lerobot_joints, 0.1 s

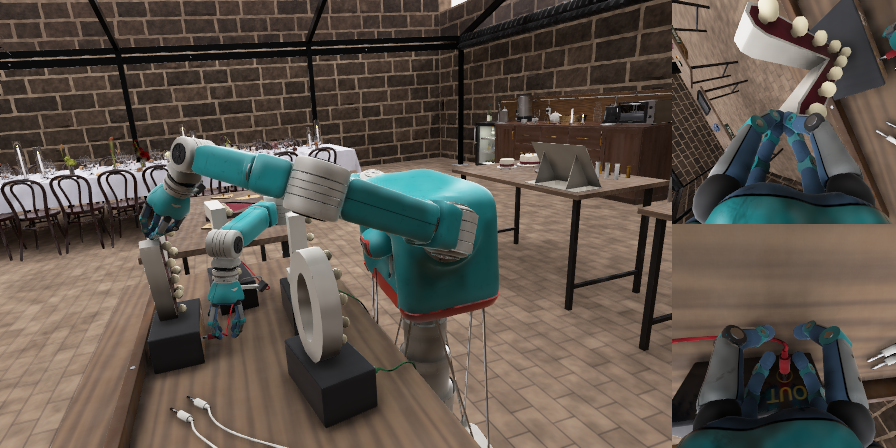R joints 94 10 -76 56 88 -77 14, 536 70 44, 11 13 -99, 63 76 17, 33, tips 0 -23 123, 23 0 123, 0 23 123, -23 0 123. L joints 113 46 -82 70 -81 60 -113, 651 90 314, 56 -33 -76, -82 -34 -46, 0, tips 0 5 123, 6 0 124, 0 -6 124, -5 0 124. Torso joints 348. Base. Camera 419 1020 546, -17 -95 -27, -98 20 -8
{"right_j1.pos": 94.4, "right_j2.pos": 9.8, "right_j3.pos": -76.1, "right_j4.pos": 55.6, "right_j5.pos": 87.6, "right_j6.pos": -77.1, "right_j7.pos": 14.0, "right_grip.pos": 26, "right_thumb_x.pos": 0.0, "right_thumb_y.pos": -23.1, "right_thumb_z.pos": 123.0, "right_index_x.pos": 23.4, "right_index_y.pos": 0.0, "right_index_z.pos": 123.3, "right_middle_x.pos": 0.0, "right_middle_y.pos": 23.3, "right_middle_z.pos": 123.0, "right_ring_x.pos": -23.4, "right_ring_y.pos": 0.0, "right_ring_z.pos": 122.9, "left_j1.pos": 113.0, "left_j2.pos": 45.8, "left_j3.pos": -82.3, "left_j4.pos": 70.4, "left_j5.pos": -81.0, "left_j6.pos": 60.2, "left_j7.pos": -113.5, "left_grip.pos": 0, "left_thumb_x.pos": 0.0, "left_thumb_y.pos": 5.4, "left_thumb_z.pos": 122.7, "left_index_x.pos": 5.6, "left_index_y.pos": 0.0, "left_index_z.pos": 124.3, "left_middle_x.pos": 0.0, "left_middle_y.pos": -6.2, "left_middle_z.pos": 123.8, "left_ring_x.pos": -4.6, "left_ring_y.pos": 0.0, "left_ring_z.pos": 123.6, "t1.pos": 347.9, "forward.pos": 0.0, "left.pos": 0.0, "turn_left.pos": 0.0}

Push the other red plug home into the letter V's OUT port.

{"right_j1.pos": 94.4, "right_j2.pos": 9.1, "right_j3.pos": -76.0, "right_j4.pos": 54.2, "right_j5.pos": 87.7, "right_j6.pos": -77.1, "right_j7.pos": 13.4, "right_grip.pos": 26, "right_thumb_x.pos": 0.0, "right_thumb_y.pos": -23.2, "right_thumb_z.pos": 123.0, "right_index_x.pos": 23.3, "right_index_y.pos": 0.0, "right_index_z.pos": 123.4, "right_middle_x.pos": 0.0, "right_middle_y.pos": 23.4, "right_middle_z.pos": 122.9, "right_ring_x.pos": -23.8, "right_ring_y.pos": 0.0, "right_ring_z.pos": 122.8, "left_j1.pos": 112.2, "left_j2.pos": 45.3, "left_j3.pos": -82.7, "left_j4.pos": 70.2, "left_j5.pos": -80.8, "left_j6.pos": 60.2, "left_j7.pos": -113.7, "left_grip.pos": 0, "left_thumb_x.pos": 0.0, "left_thumb_y.pos": -11.7, "left_thumb_z.pos": 111.4, "left_index_x.pos": -21.5, "left_index_y.pos": 0.0, "left_index_z.pos": 103.9, "left_middle_x.pos": 0.0, "left_middle_y.pos": 19.8, "left_middle_z.pos": 104.4, "left_ring_x.pos": 21.4, "left_ring_y.pos": 0.0, "left_ring_z.pos": 104.2, "t1.pos": 347.4, "forward.pos": -0.1, "left.pos": 0.0, "turn_left.pos": 0.0}
